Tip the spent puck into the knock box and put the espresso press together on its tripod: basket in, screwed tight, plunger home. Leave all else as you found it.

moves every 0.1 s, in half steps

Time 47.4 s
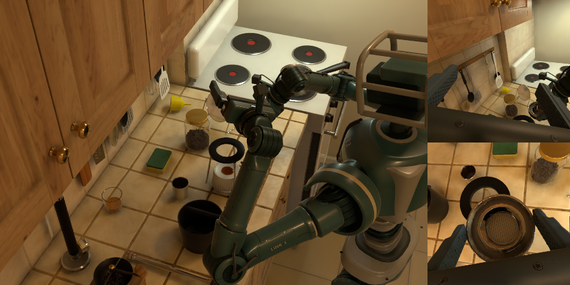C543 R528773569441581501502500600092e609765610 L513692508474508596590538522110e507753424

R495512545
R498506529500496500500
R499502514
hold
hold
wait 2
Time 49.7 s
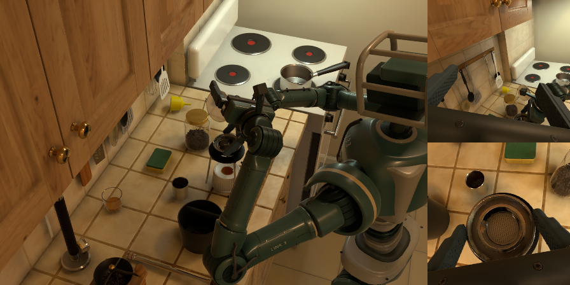C543 R510786560442581500500500600092e599769601 L513692508474508596590538522110e507753424

R500518500e504516495
R502512501
R501508498500500500514
R500502500500500500512
hold
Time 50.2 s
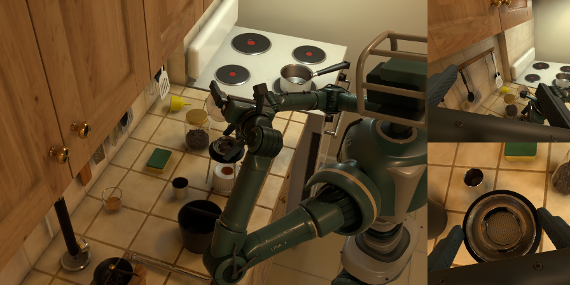C543 R509790560441581500500500600104e600772600 L513692508474508596590538522110e507753424

hold
hold
R500500500500500503500
R500500500501500508500
R500500500500500513500
R499500502501500518500
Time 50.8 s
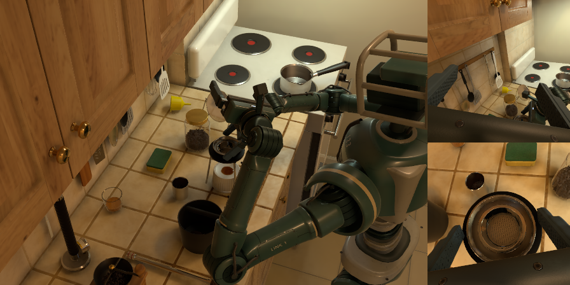C543 R509789560437578500500500600104e602773601 L513692508474508596590538522110e507753424

R497500500500500526500
R497500500501500531500
R499500502501500534500
R500498500499500533500
R501498498500500528500
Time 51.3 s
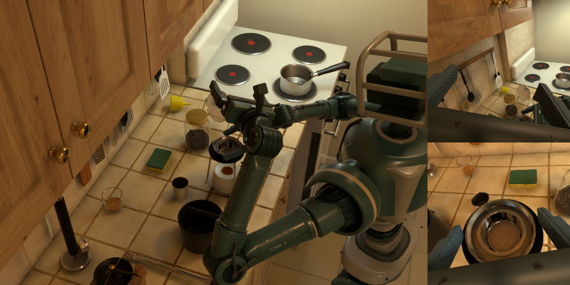C543 R509789560417555500500500600104e612782603 L513692508474508596590538522110e507753424

R500498497501500524500
R500498500500500516500
R500500500500500510500
hold
hold
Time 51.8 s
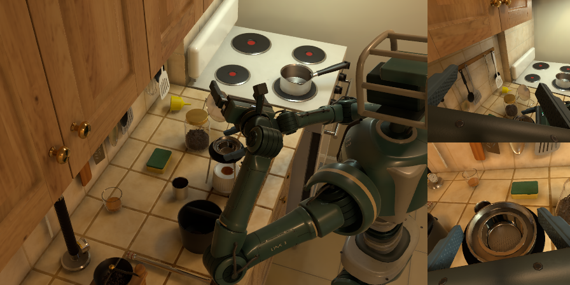C543 R509789560411545500500500600104e616786603 L513692508474508596590538522110e507753424

hold
R499500502500500500475
hold
R500500500
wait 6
L499500502
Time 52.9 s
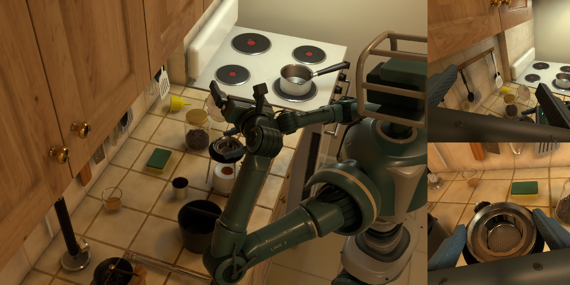C543 R509789560411545500500500600092e616786603 L513692508474508596590538522110e507753424

L493502505498498496500
L491504508498496493500
L487506510496496492500
L483510515496494489500
L478512518494492488500
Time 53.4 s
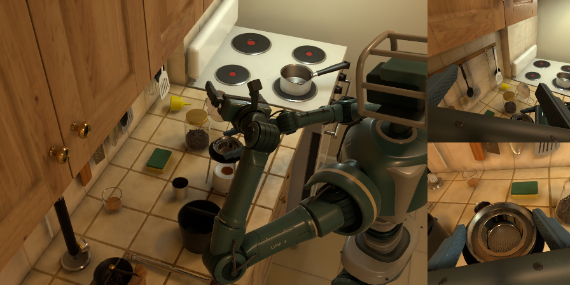C543 R509789560411545500500500600092e616786603 L510694511471512595591533524110e506751424

L474514520494490485500
L468516521492488484500
L465520521491486483500e495480506
L461522520491484480500e498474499
L457524519491480480500e497474500
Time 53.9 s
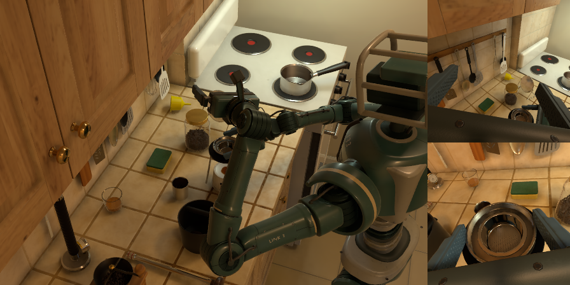C543 R509789560411545500500500600092e616786603 L502698516464523590592522532110e505746426

L453526517491478480500e496472505
Re498500499 L450530514491474480500e499472502
L444532509491470480500e501472498
L441534504492468481500e501474498
L438534497494466482500e503472500
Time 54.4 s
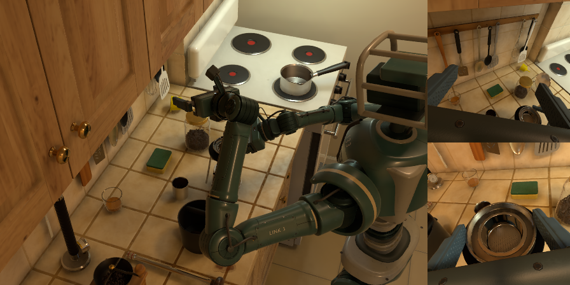C543 R509789560411545500500500600092e616786603 L486707520448541575584507554110e505738427

L436534490492464484500e504472495
L435534482493462487500e505470497
L433532475494460488500e507470495
L434530468496458489500e507472495
L436528459497456490500e508474493
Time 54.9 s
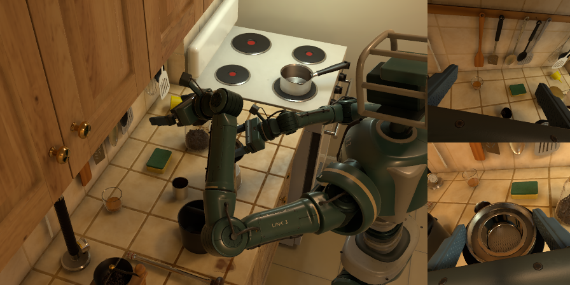C543 R509789560411545500500500600092e616786603 L470715515432551553562501578110e506730425

L436526452498456493500e509474492
L440524447498458496500e509478492
L444522445498460496500e508482493
L449520442498462499500e509482492
L453516440500464500500e510482490
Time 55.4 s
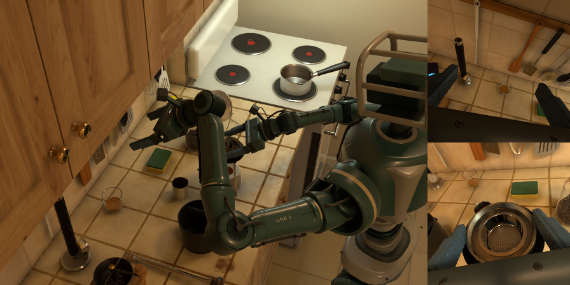C543 R509789560411545500500500600092e616786603 L452723500419556519523501597110e509725423

L458512441502464501500e509484492
L464510443500468503500e508488493
L470508448500472503500e507488495
L475506452500474503500e506492492
L480506458500478503500e506494492
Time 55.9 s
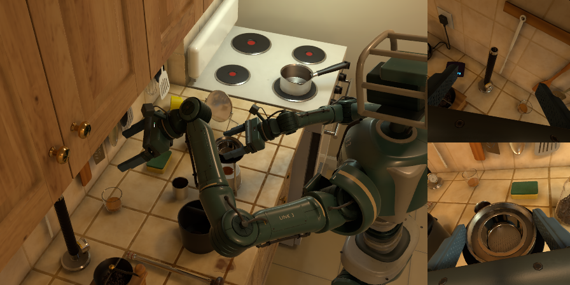C543 R509789560411545500500500600092e616786603 L442725485416555495494500600110e511721421

L485506465500482503500e505496494
L488502473499486502500e504496495
L492500481499490502500e502496497
L497500490e501498498
L498502496e501500498
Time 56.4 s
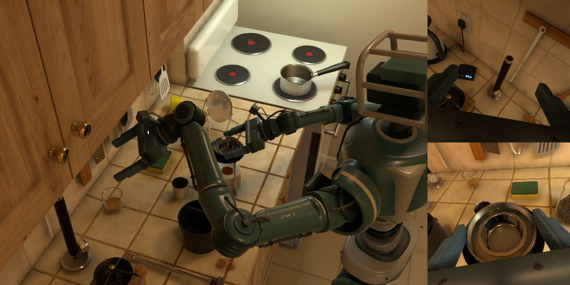C543 R509789560411545500500500600092e616786603 L440726478417553485482500598110e512720420

hold
hold
L502500501500500500487
L499508502
L494520501500500500476
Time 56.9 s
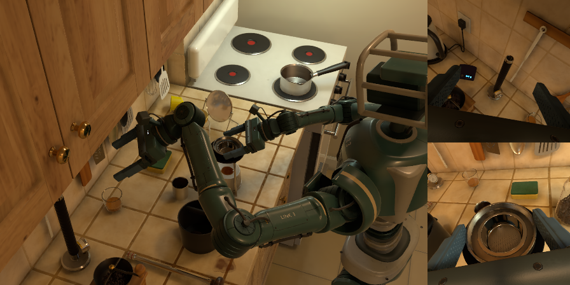C543 R509789560411545500500500600092e616786603 L439727478417553485482500598099e512721420

L484538500
L472552500500500500482
L453562504
L438562510
L426556515
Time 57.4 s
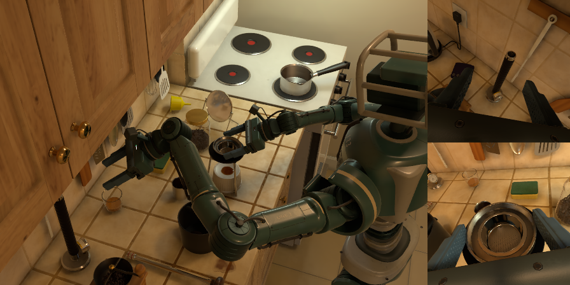C543 R509789560411545500500500600092e616786603 L431739478417553485482500598072e510724422

L419546518e480496541
L426536515e482494542
L438528514e483498540
L456520511
L472510506
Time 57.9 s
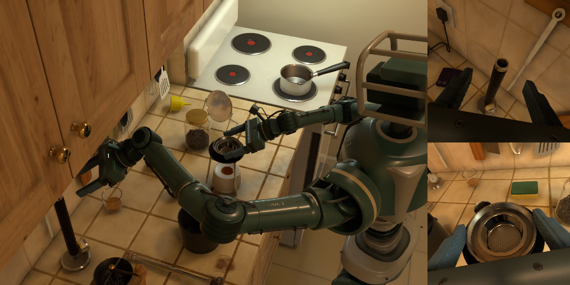C543 R509789560411545500500500600092e616786603 L412751482417553485482500598072e505724432

hold
L497500500
hold
hold
L493508499500500500494
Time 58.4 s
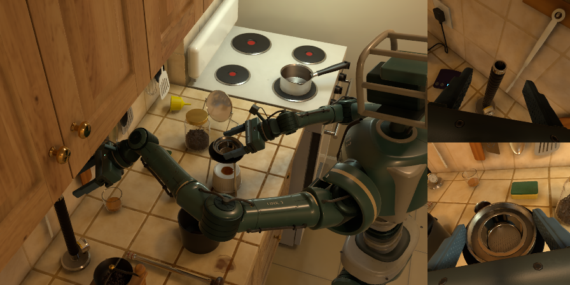C543 R509789560411545500500500600092e616786602 L410751483416553485482500598071e504724433

L481518498501500498489
L468532498
L458542498500502500494
L451552494
L452554493
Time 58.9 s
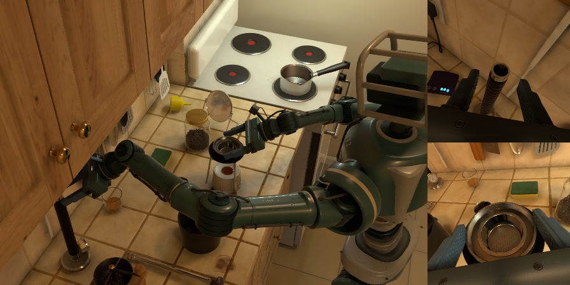C543 R509789560411545500500500600092e616786602 L399762481417553485483500599055e502727439

L461546494
L470536496502500501500
L480524497
L490514497
L496506499
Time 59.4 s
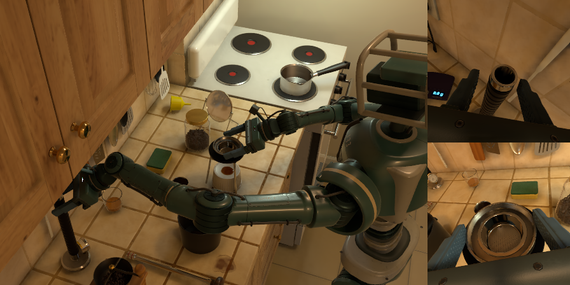C543 R509789560411545500500500600092e616786603 L393769480416553486483499599055e500732444

hold
hold
L500500500500500500460
L500500500500500500460
L500500500500500500460
L500500500500500500467
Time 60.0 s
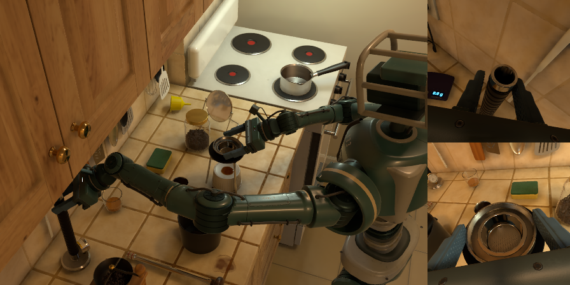C543 R509789560411545500500500600092e616786602 L393769480416553486483499599035e500732445

hold
hold
hold
hold
L500492500
L502482501
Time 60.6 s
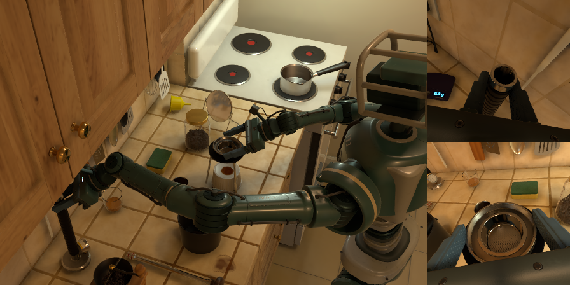C543 R509789560411545500500500600092e616786603 L393769480417553485483500598029e500732445

L508462506503502500500
L522446515502506501500
L544436525500514503500e513472462
L562438534500520503500e517474450
L576446545500524503500e520482447
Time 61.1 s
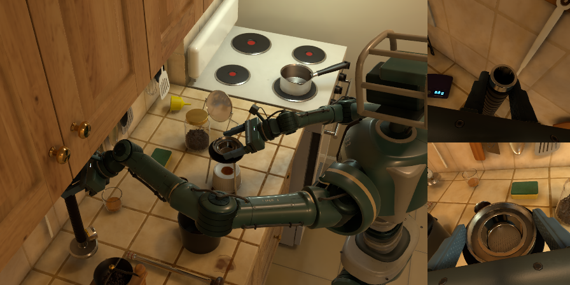C543 R509789560411545500500500600092e616786603 L402758485416554493492500600029e502727437

L587456554500526503500e520490449
L592458561503528502500e519490457
L594460562502530501500
L593460564500530503500
L591462565500530503500
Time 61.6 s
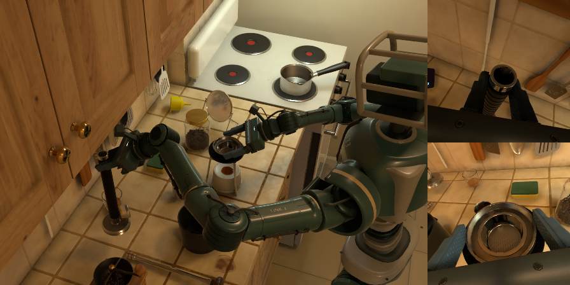C543 R509789560411545500500500600092e616786603 L426748501417554515518500598029e507724427

L593460566502530501500
L590458567502530501500e507484495
L589456568503528502500e503480505
L589454568502530504500e503478510
L587452567500530503500e502476514
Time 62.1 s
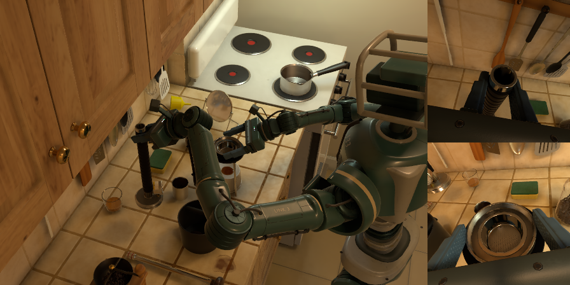C543 R509789560411545500500500600092e616786603 L450739519424554538544499590029e508721426

L586446569500530503500e499474520
L586446569502530501500e500472523
L583446566503530502500e502470527
L583446566503528502500e502468530
L586448566502528501500e501468534
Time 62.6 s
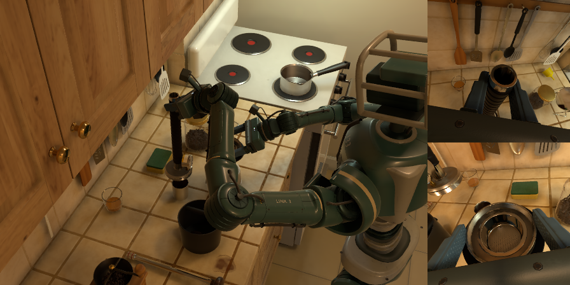C543 R509789560411545500500500600092e616786603 L472725537437553557567499574029e508713433

L586448566502530501500e503468535
L585452563500530503500e503468538
L589456565502528504500e505468542
L588464563502528501500e506470543
L579478555502526501500e503480538
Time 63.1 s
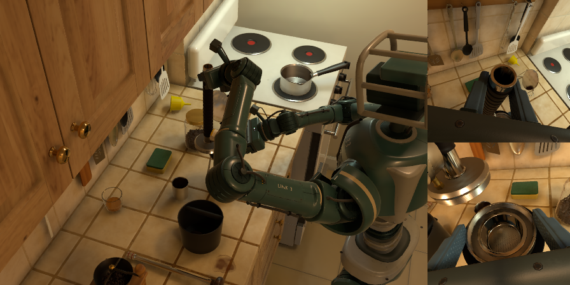C543 R509789560411545500500500600092e616786603 L496714556455553572585499553029e509704444

L566494545502522501500e501488534
L546510532502514501500e500496523
L529520518500508500500e497502513
L513520506e496504505
L506514499e498502499
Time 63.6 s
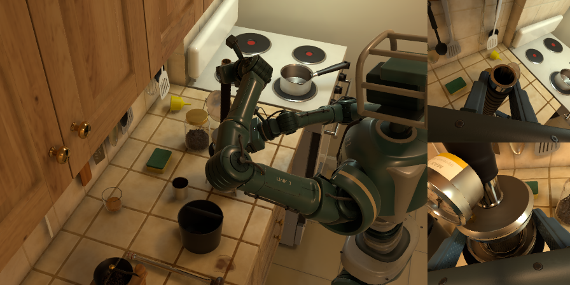C543 R509789560411545500500500600092e616786603 L507718564464553577590499543029e509703450

L500504497
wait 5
L502494497
hold
hold
hold
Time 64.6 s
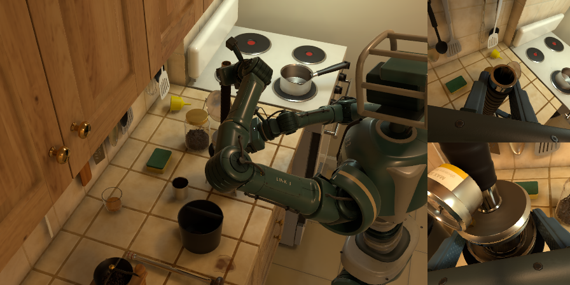C543 R509789560411545500500500600092e616786603 L507719563464553577590499543029e509703450

L504500501
L509506502
L510514503
L509518502
L507516501
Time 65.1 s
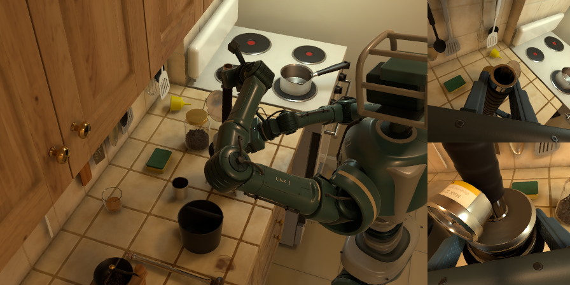C543 R509789560411545500500500600092e616786603 L509722564464552577590499543029e508704450

L503508500
L501502498
hold
hold
hold
L504496498
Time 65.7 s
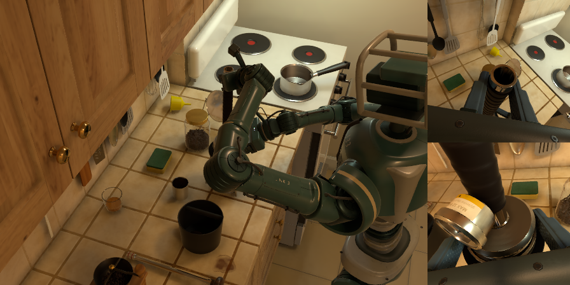C543 R509789560411545500500500600092e616786603 L509724564464553577590499543029e508705451

L504498498
L504502498
L501504498
L501508498
L501496498
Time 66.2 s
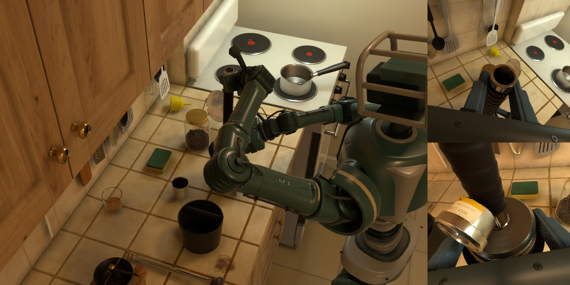C543 R509789560411545500500500600092e616786603 L509724564464552577590499543029e508705450

hold
hold
hold
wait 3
L500498500
L498498499
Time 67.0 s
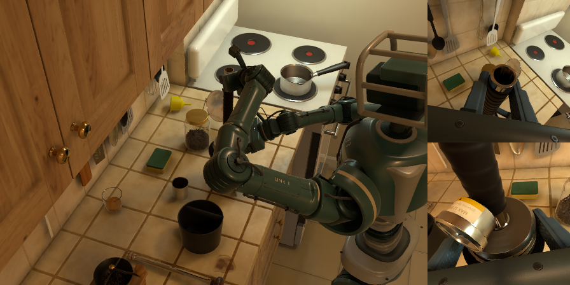C543 R509789560411545500500500600092e616786603 L509724564464553577590499543029e508705450

L500504497
L501508498
L501496498500500500500
L499496502
hold
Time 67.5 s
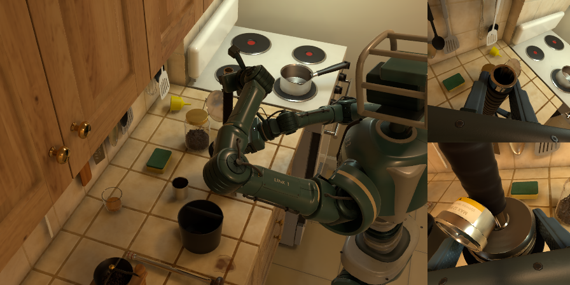C543 R509789560411545500500500600092e616786603 L509724564464553577590499543029e508705450

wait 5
L501498498
L500502500
L500508500
L501496498
L500496500
hold
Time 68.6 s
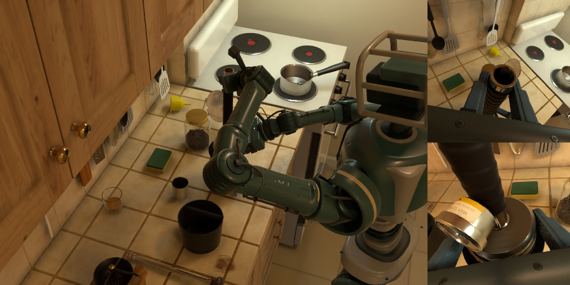C543 R509789560411545500500500600092e616786603 L509724564464552577590499543029e507706450

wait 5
L500498500
L498502499
L498506499
L500510500
R500500500 L500496500
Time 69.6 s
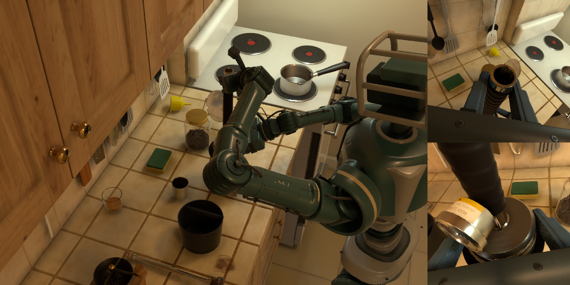C543 R509789560411545500500500600092e616786603 L509725563464552577590499543029e507706450

hold
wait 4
L500498500
L498500499
L498502499
L498508499
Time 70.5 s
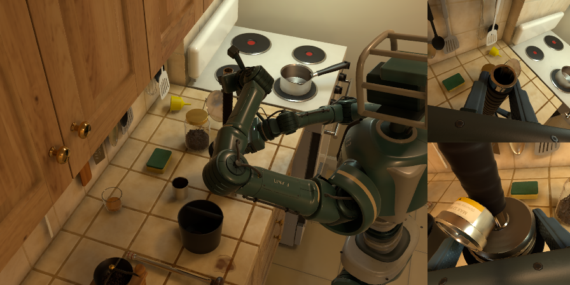C543 R509789560411545500500500600092e616786603 L509725564464552577590498543029e507706450

L500510500
R500500500 L499496502
L499496502
hold
hold
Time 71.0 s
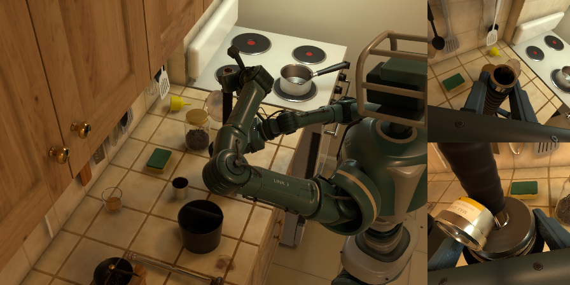C543 R509789560411545501501500600092e616786602 L509724564464552577590499543029e507706450

hold
hold
L500494500
L500492500
L503492500
L506490499
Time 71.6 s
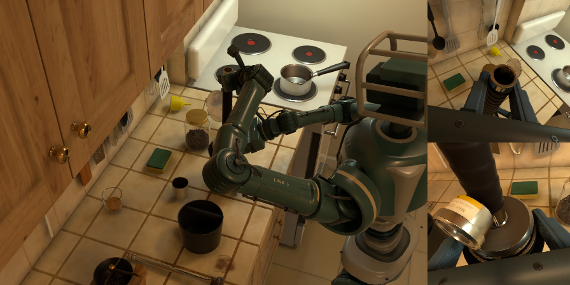C543 R509789560411545500500500600092e616786603 L509724564464553577590499543029e507706450

hold
L502494497502500501500
hold
L501496498
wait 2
L502494497
L502496497
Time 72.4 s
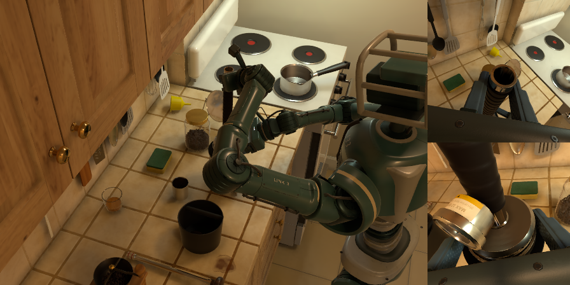C543 R509789560411545500500500600092e616786603 L509724564464553577590499543029e507706450

L502500497
L502502497
L501504498
L501504498
L501504498
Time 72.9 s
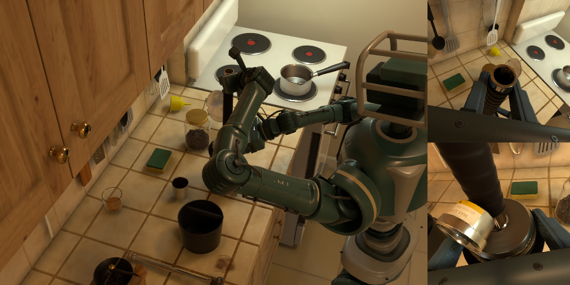C543 R509789560411545501501500600092e616786603 L509725564464552577590499543029e507706450

L502504497
L501496498
L501496498
hold
hold
hold
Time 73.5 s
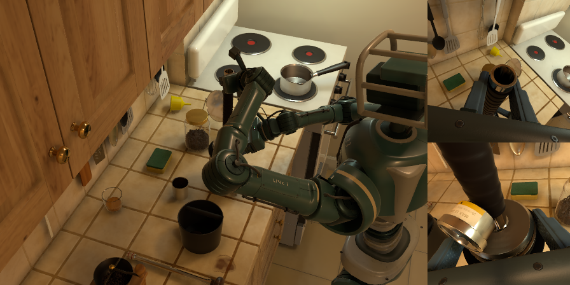C543 R509789560411545500500499600092e616786603 L509725564464552577590500543029e507706450

hold
hold
L502498497
L502500497
L503504500500500500517
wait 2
L498504499
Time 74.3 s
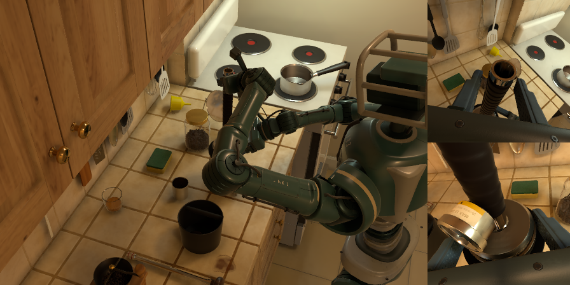C543 R509789560411546500500501600092e616786603 L510726564463552577590500543046e507706450

R501498498 L498502499498500499516
hold
L500500500497500498500
L501502498488500496500
L501504498479500491500
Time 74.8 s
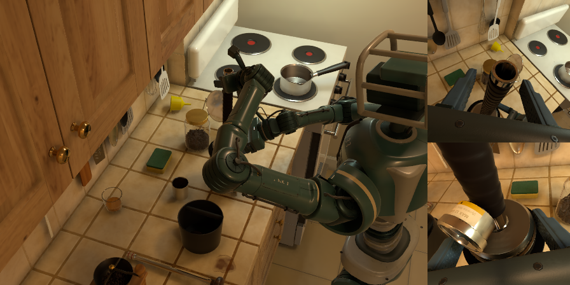C543 R509789560411546500500501600092e616786603 L509726564465556575590500543062e507706451

L501504498472500488500
L501506498468500485500
L502504497467500484500
L502504494465502483500
L502504494464502484500
